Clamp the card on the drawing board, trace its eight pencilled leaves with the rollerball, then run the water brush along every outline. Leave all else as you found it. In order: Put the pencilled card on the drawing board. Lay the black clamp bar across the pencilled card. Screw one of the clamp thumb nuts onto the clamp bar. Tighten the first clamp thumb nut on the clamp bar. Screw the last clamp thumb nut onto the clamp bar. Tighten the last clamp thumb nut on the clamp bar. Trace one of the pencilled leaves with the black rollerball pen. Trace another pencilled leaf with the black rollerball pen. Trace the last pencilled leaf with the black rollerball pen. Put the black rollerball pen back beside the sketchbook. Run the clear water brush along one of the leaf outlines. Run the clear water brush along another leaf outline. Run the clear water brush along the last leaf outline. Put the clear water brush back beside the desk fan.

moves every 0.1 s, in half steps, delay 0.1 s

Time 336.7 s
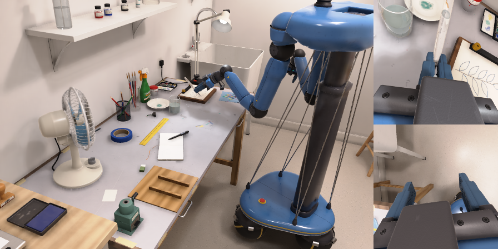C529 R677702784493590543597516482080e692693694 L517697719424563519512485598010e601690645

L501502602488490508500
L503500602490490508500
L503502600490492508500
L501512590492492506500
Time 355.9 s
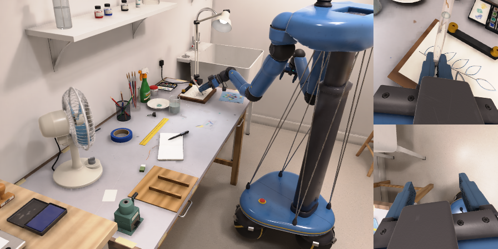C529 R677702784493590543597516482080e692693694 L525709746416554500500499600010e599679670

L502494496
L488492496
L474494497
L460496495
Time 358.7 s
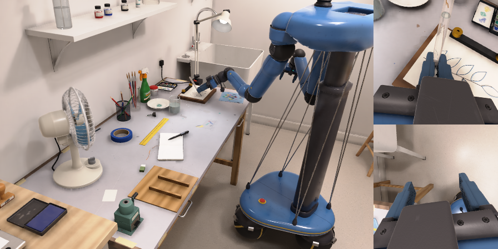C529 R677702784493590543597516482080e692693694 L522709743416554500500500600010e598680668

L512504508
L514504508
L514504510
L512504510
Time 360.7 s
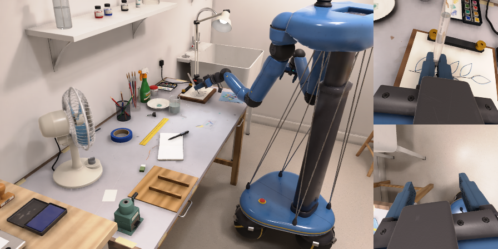C529 R677702784493590543597516482080e692693694 L517707751422554531537500593010e597684660

L476500513502534502500
L476502511500534502500
L478502511500532500500
L480502511500528500500
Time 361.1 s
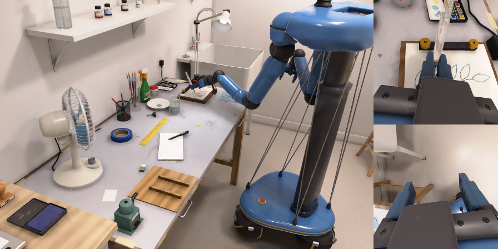C529 R677702784493590543597516482080e692693694 L512707753432553550559500581010e594685656

L484502508500526502500
L484502506502524502500
L486502506502522500500
L488500506500518500500
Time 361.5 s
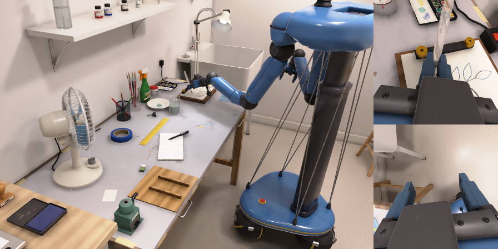C529 R677702784493590543597516482080e692693694 L508707755443552563574500567010e590684655

L492500502500510502500
L498500500
hold
hold
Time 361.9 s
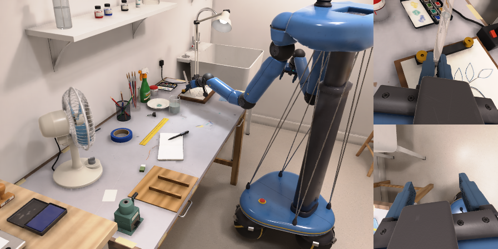C529 R677702784493590543597516482080e692693694 L506708756448552568580500560010e587684655

hold
L500502500
L500506500
L500506500
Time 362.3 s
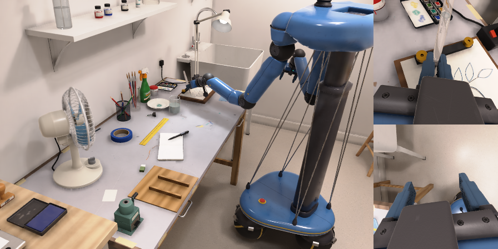C529 R677702784493590543597516482080e692693694 L506708756448552568580500560010e588684655

L502504500
L502504496
L502504490
L502504488
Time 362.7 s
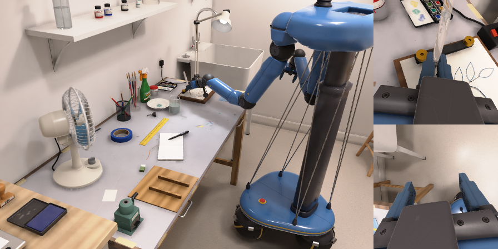C529 R677702784493590543597516482080e692693694 L506709756448551568580500560010e588684655

L502504486498500498500
L504504486
L504504486
L504504486
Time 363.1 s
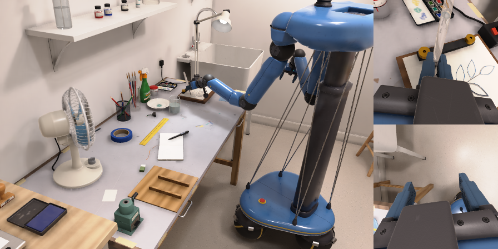C529 R677702784493590543597516482080e692693694 L507709754448552568580500560010e589685653

L504504486
L506504488
L506504488
L506504486
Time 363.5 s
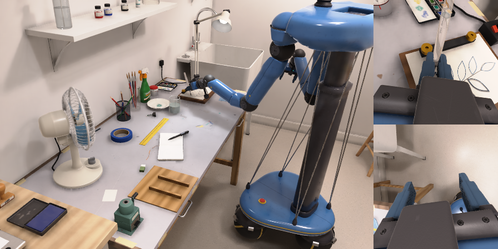C529 R677702784493590543597516482080e692693694 L507709751448552568580500560010e590686651

L508504486
L510504488
L510504490
L510504490
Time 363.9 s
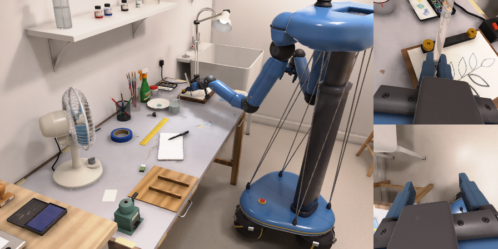C529 R677702784493590543597516482080e692693694 L509709749448552568580500560010e591687649

L512504492
L512504494
L512504494
L514504494
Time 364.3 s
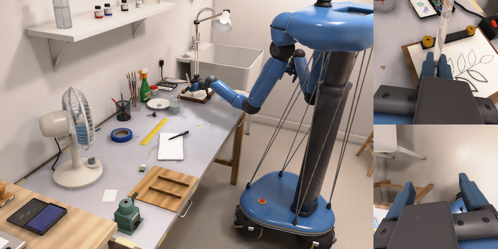C529 R677702784493590543597516482080e692693694 L511709748448552568580500561010e593688647

L514504494
L514504496
L512504496
L508498498
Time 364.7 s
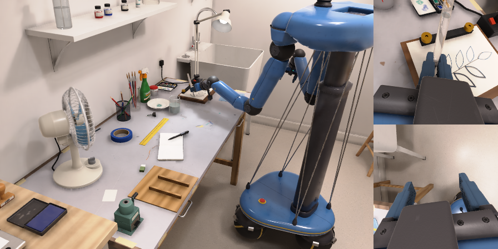C529 R677702784493590543597516482080e692693694 L513709746448552568580500561010e595689646

L502494502
L487492520
L471492537
L465496545
